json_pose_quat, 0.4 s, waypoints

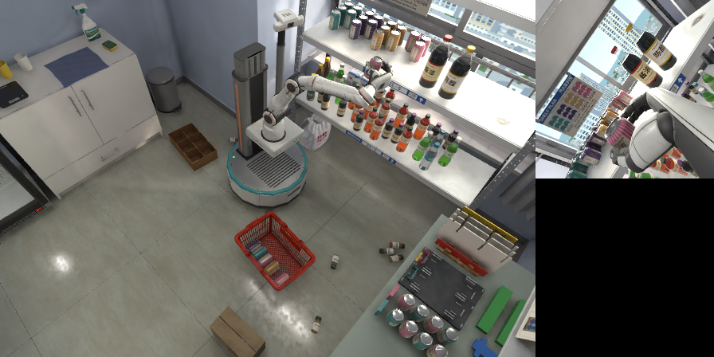R 472 346 1217, -81 59 -4, 59 80 -13, 60, tips 21 27 176, 33 107 178, 9 107 178, -15 61 80, -31 60 73. Base. Camera 1251 -1132 2333, -44 40 -81, 67 74 1
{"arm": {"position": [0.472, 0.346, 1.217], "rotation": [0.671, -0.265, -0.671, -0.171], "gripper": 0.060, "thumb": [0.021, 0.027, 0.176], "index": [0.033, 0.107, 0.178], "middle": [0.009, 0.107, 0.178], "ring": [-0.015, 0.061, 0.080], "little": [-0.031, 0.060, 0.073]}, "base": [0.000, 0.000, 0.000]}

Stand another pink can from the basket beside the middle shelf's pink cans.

{"arm": {"position": [0.475, 0.384, 1.232], "rotation": [0.654, -0.224, -0.696, -0.195], "gripper": 0.045, "thumb": [0.023, 0.057, 0.169], "index": [0.031, 0.090, 0.175], "middle": [0.008, 0.092, 0.173], "ring": [-0.015, 0.061, 0.079]}}
